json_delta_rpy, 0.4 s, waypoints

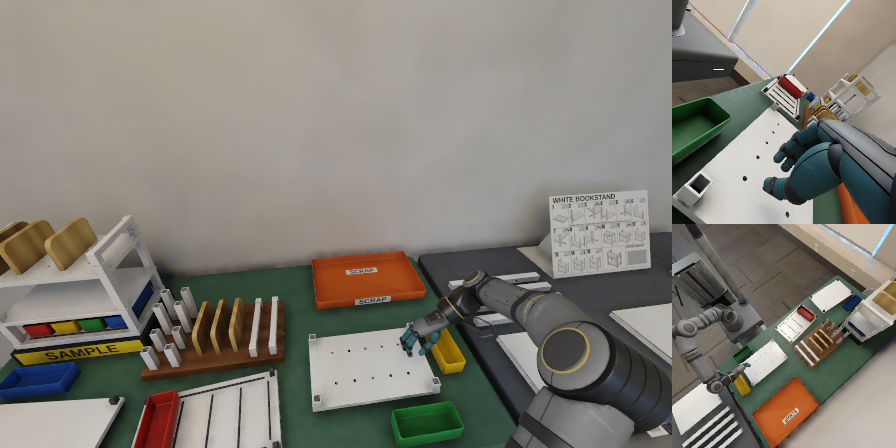R 409 -93 836, -10 20 -98, 0 98 20, 18, tips 13 24 104, 18 55 105, 3 54 105. Base. Camera 29 145 1439, 85 -10 -52, -12 -99 0

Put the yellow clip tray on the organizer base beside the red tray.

{"arm": {"position": {"x": -0.2, "y": 1.0, "z": 0.4}, "rotation": {"roll": 0.2, "pitch": 0.1, "yaw": 0.3}, "grip": 0.23, "thumb": {"thumb_x": -0.1, "thumb_y": 0.1, "thumb_z": 0.0}, "index": {"index_x": 0.9, "index_y": 0.7, "index_z": 1.0}, "middle": {"middle_x": 0.0, "middle_y": -0.1, "middle_z": 0.0}}, "base": {"forward": -0.7, "left": -46.6, "turn_left": -0.2}}
